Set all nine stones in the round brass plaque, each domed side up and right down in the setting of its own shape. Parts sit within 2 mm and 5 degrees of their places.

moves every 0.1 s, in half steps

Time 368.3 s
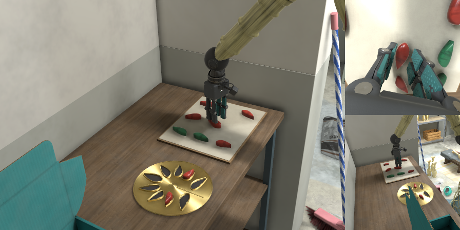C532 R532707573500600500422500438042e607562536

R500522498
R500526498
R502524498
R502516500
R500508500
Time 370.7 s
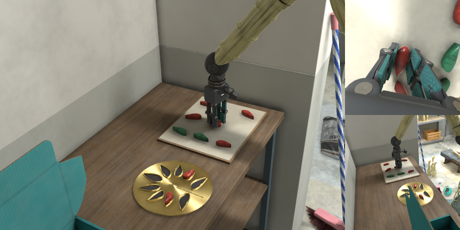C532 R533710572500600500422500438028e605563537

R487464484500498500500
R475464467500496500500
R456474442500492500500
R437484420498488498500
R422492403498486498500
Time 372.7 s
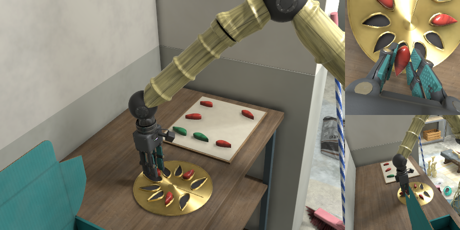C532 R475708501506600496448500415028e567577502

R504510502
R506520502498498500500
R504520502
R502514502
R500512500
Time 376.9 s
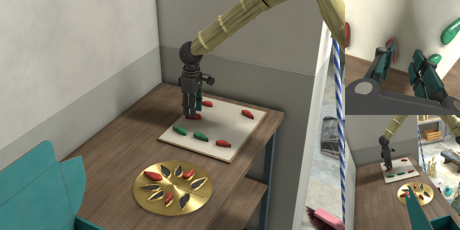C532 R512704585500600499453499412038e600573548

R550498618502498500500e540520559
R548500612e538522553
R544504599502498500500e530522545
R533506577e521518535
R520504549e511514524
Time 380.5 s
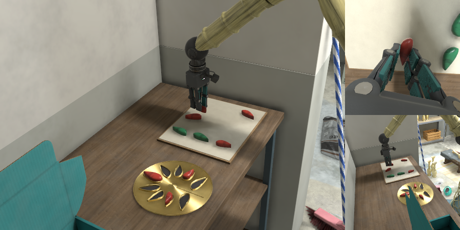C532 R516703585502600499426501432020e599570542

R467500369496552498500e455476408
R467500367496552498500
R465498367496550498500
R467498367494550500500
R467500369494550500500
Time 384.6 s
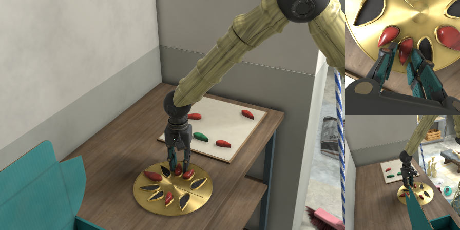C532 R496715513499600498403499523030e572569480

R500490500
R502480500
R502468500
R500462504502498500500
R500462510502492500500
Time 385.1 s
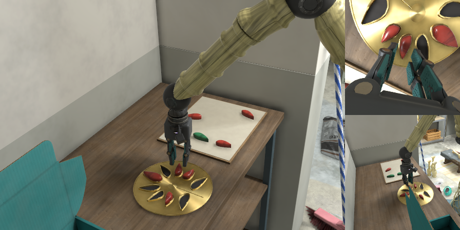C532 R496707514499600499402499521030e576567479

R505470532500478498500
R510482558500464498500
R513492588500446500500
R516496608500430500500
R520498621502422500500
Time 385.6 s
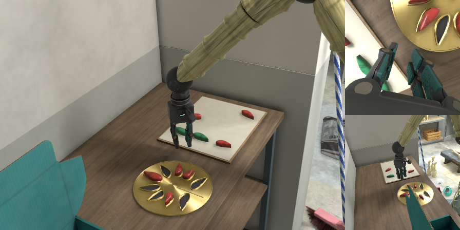C532 R500704535500600498404499474030e581564499

R520500625502420500500
R518498623502420500500
R518498625502420500500e547524634
R520500623502420500500e551530630
R520502621502420500500e552536622
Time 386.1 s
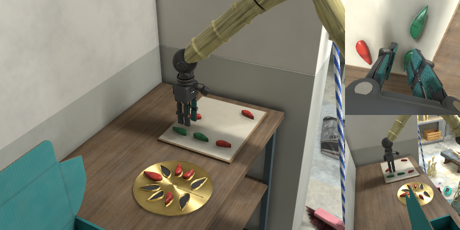C532 R505704569501600499448499414030e593570536

R518502611502428502500e548538606
R515504596502440502500e541538587
R510506566504458500500e526530559
R505506536504474500500e513520534
R500502514502488500500e502508512
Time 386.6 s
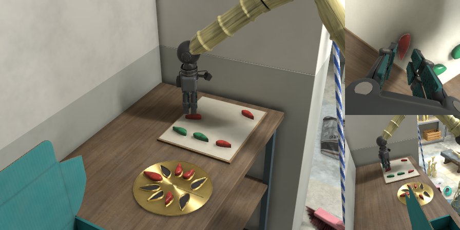C532 R508706588500600500489500401030e603579557

R500500502
R500500498
hold
hold
hold
R500504498500500500508
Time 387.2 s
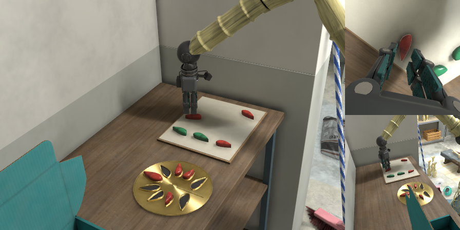C532 R508706588500600500489500401030e602579558

R502512500
R502522500
R500528500
R500524498
R500516498500500502500
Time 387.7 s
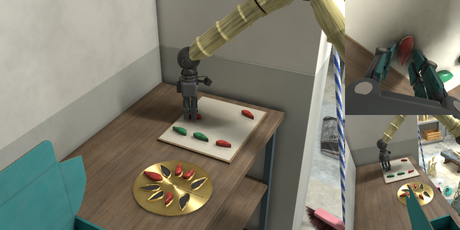C532 R508712588500600500489500401038e600582558

hold
R502500500
hold
hold
R500500498500500500474
hold
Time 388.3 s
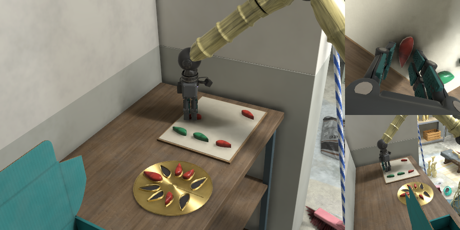C532 R509713588499600500489500401035e600582559

hold
hold
hold
R500494500
R500486500
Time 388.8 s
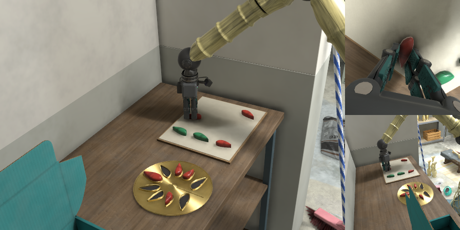C532 R508712588499600500489500401022e600582559

R500476498
R500466494500502500500
R495462482500506498500
R491464466500512498500
R480474439500524498500
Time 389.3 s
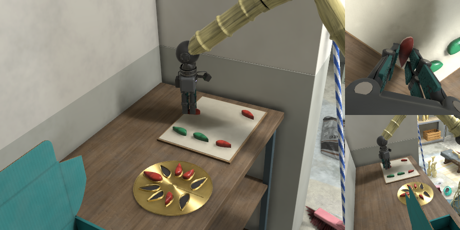C532 R507704583500600500482500402022e601578554

R471484415500534498500e464474435
R464492395500540496500e451476422
R464498387498544496500
R464498385498546498500
R462498383496548498500
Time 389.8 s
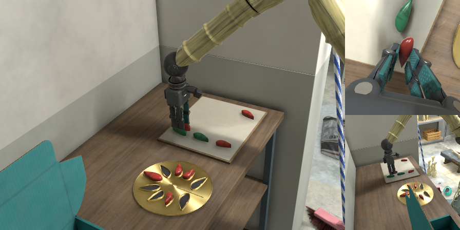C532 R497703555503600499444501417022e588571532

R462498383496546498500
R462502383496546498500
R462502385496546498500
R462504387496546498500e465502417
R466510399496540498500e467506429
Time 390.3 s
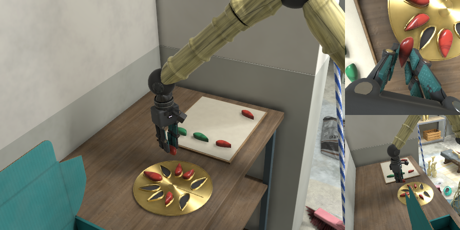C532 R487704524504600495414501448022e576570507

R473518419498532500500e472510443
R482522445498522500500e479512463
R489518468498514500500
R496512488
R500506498
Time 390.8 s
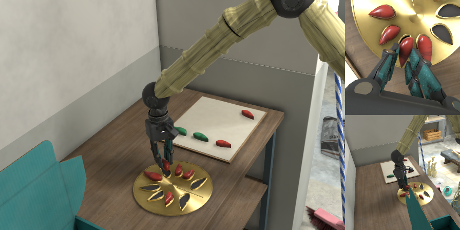C532 R483708513503600493408500462022e571573497

hold
hold
R500508500
R502518498498498502500
R500520498
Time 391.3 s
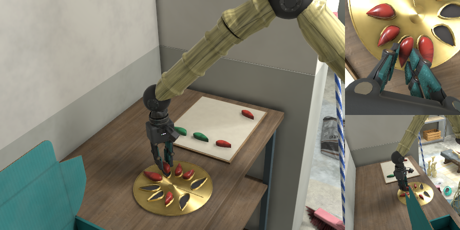C532 R483711513502600493408499461022e570573498

R500514500
R500512500
R500510500
R500506502
R500504502502500500500
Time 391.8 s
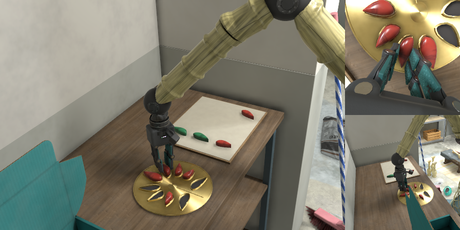C532 R483714513502600493408499461022e569575499

R500504500506500502500
R502506498510500506500
R502504498508500504500
hold
hold
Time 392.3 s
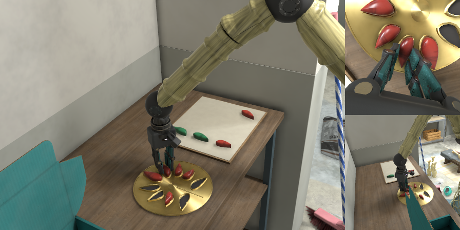C532 R483715513500600498408499461022e568574494

R500500500
hold
hold
hold
R500500500500500500510
hold
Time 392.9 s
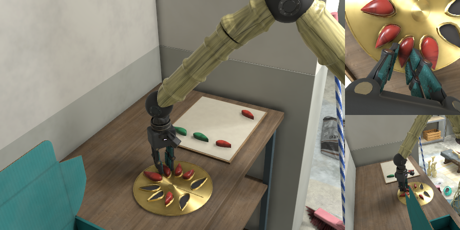C532 R483715513500600498408499461031e568574494

hold
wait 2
R500496498
R500492498
R500480500
R500466500
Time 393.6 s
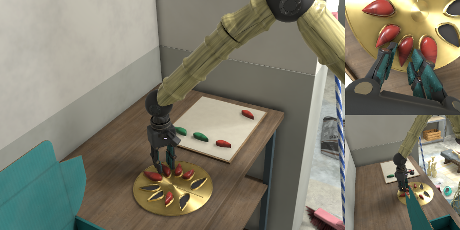C532 R483713513500600498408499461032e569573494

R504460504500498500500
R508462508500496500500
R521472527502490500500
R538480549502482500500
R559490574500474500500
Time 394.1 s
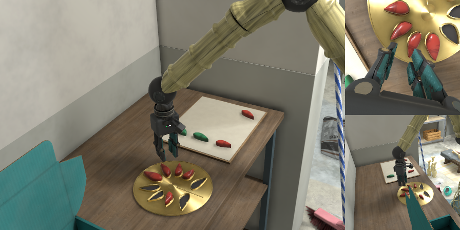C532 R488704519500600499411500454032e576568497

R571496594500468500500
R580500605502464500500
R582500603502462500500
R575502595502464500500
R563506582502470500500e551498572
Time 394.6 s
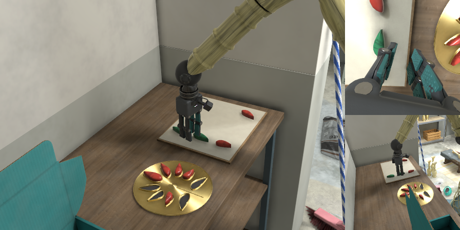C532 R508704545499600499431499427032e592564521

R544508556502480498500e534502551
R525508533502488498500
R510506512
hold
R500500500502500500500
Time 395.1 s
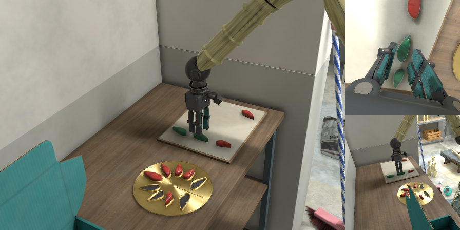C532 R515706554500600500439500420032e597564529

hold
hold
R502504498500500500507
R502512498
R502520500500498500500
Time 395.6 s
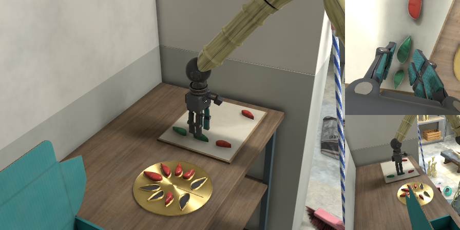C532 R515707554500600500440500420040e596564529

R500526500
R500524500
R500516498
hold
hold
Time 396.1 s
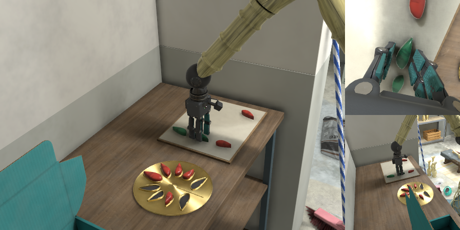C532 R515713554500600500440500420039e594567530

hold
R500500500
hold
hold
R500498500500500500474
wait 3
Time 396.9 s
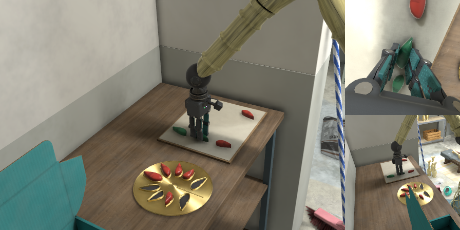C532 R515712554500600500440500420023e594567530

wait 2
R500498498
R500494498
R500484498
R502470498
R500464488500492500500
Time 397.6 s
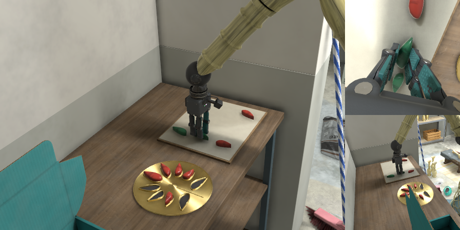C532 R515709554500600500440500420023e596565529

R497462472500480502500
R496470442502462502500
R493478410502442502500
R490490382500424502500e514494504
R487496366500412504500e508500514
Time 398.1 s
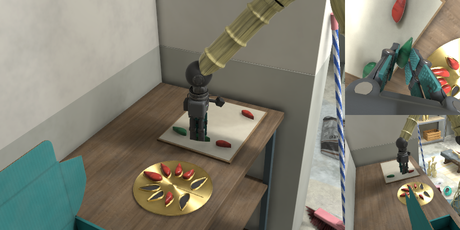C532 R513703535498600501480500402023e601561527

R487500360498406504500
R487502354498404504500
R487506364496412504500
R490514382496422504500
R493520412496440502500
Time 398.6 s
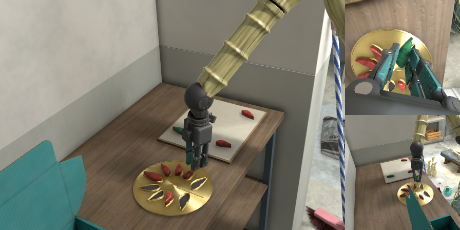C532 R510704499495600497559501419023e596564528

R496520444496464502500
R497516472496482502500
R500510490e493512514
hold
R500502500500500500500
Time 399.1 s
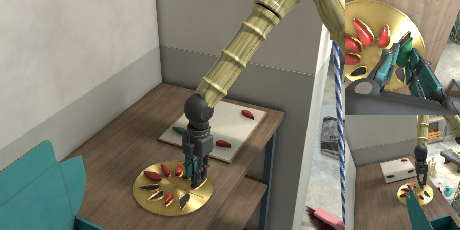C532 R510708492495600494572500431023e592568531

hold
hold
hold
hold
R500508502
R500516506502498498500
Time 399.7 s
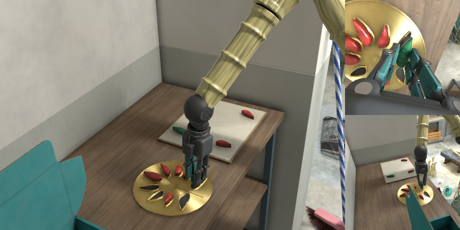C532 R509709492495600495573500431023e592568531

R500518506
R500516502500500500500
R500512498
R500510498
R502506502
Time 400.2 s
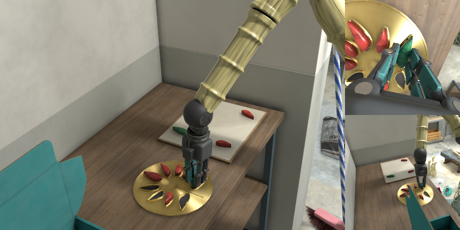C532 R509713493495600495573500432023e589570530

R504504502
R502504500504500496500
R500508498510500492500
R500508496
hold
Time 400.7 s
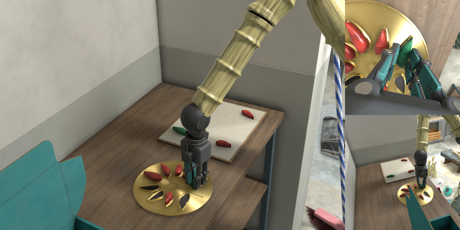C532 R509714492499600499573500432023e586569526

hold
R500502500500500500510
R500502500
hold
hold
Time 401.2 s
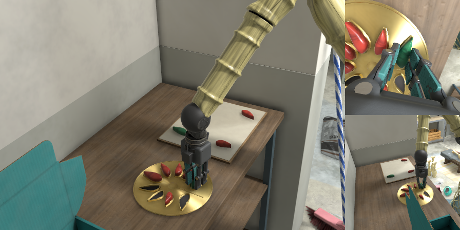C532 R509714492499600499573500432023e586569526

hold
hold
hold
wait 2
R500494500
R500488500
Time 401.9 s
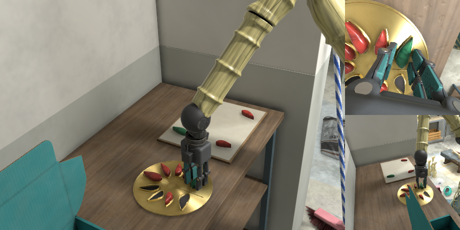C532 R509714493499600499573500432033e586569526

R500478500
R500468500
R504464504500504500500
R510466514500510498500
R523476537500528498500
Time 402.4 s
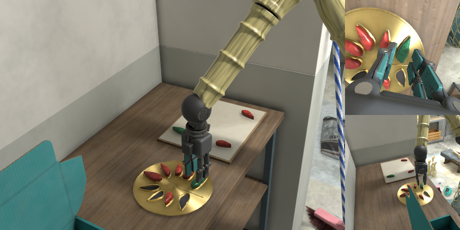C532 R510706494499600499571500429033e592566527

R538486561500546500500
R557492588500564500500e558470502
R572496608500580498500e564468500
R578500619500588498500e562468494
R576500617502586498500e552472488
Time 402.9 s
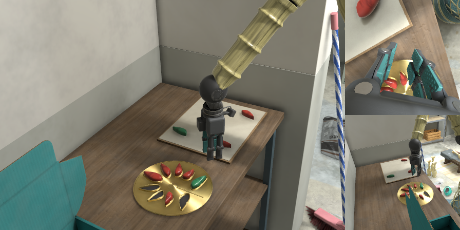C532 R526705519499600499515499401033e608558528

R568502604502578498500
R557506588502566498500
R538506561502544498500
R521506533502526498500
R508504514
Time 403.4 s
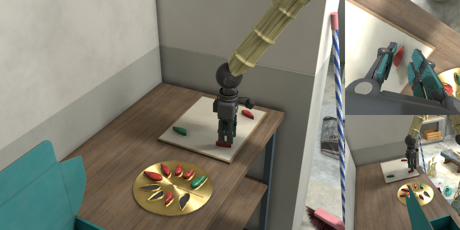C532 R539706539499600499464499407033e615555527

hold
R500500500502500500500
hold
hold
R500506500500500500504
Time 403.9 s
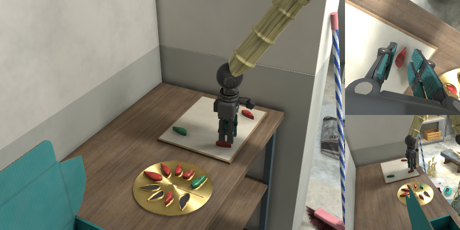C532 R540706539500600500463500407033e614555526

R500514500
R500522500
R500526500
R502522500
R500516498
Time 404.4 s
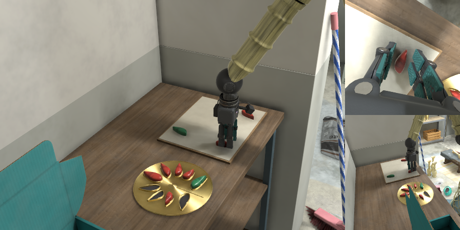C532 R540712539500600500463500407037e610557526

R500508498
hold
hold
R500498500500500500474
hold
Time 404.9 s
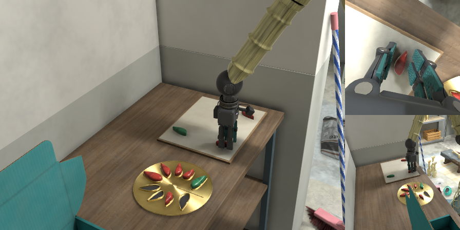C532 R539713539500600500463500407031e609557527

hold
hold
hold
Re509504518
Re515508533
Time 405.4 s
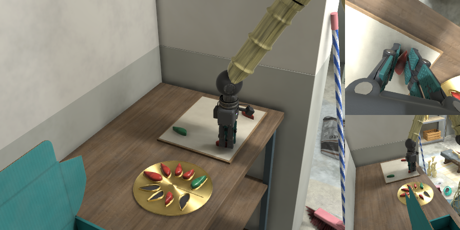C532 R539713539500600500463500407020e609558528

R502500500e517510535
R502498500e513506526
R500494498e506500504
R498486498e506494490
R500474498
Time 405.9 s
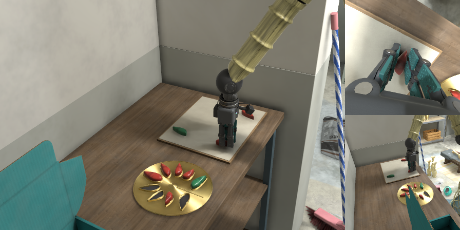C532 R539711539500600500463500407020e613558532

R502466500500510500500
R500466500500530500500
R492472492500552500500
R481480481500574500500
R465488463500590500500
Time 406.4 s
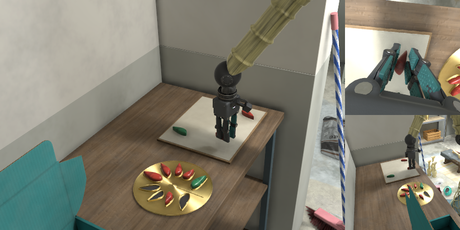C532 R537703537500600500425500434020e613553520

R442494444502596500500e426496381
R421500425504596502500
R411502413504596502500
R407500407502596502500
R405500407502596502500
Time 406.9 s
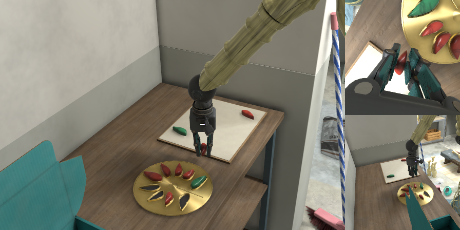C532 R514703515501600504402501519020e590557481

R405500407502592500500e435552366
R407500411502582500500e446554390
R409500415502572500500e453550424
R409504411502550500500e459536477
R411506413502528500500e462528511
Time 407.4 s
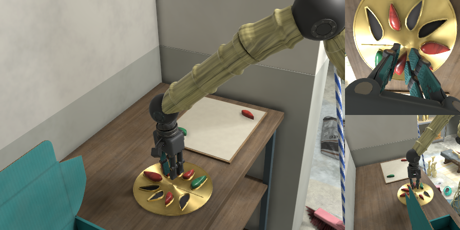C532 R489704491506600505433500574020e575570456

R419512425502512500500e461528525
R434518438e463530517
R457520460500500500500e470526503
R479518479
R494512494
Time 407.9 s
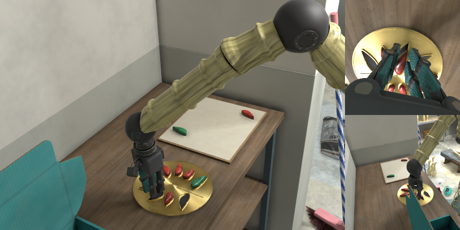C532 R476709479507600506435500576020e566578457

R498506500
hold
hold
R496502496
R492508494
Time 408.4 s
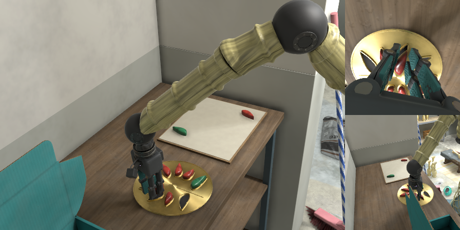C532 R475710478507600505435500576020e566579457

R494514494
R498514498
R500512500
R500510500
R500506498
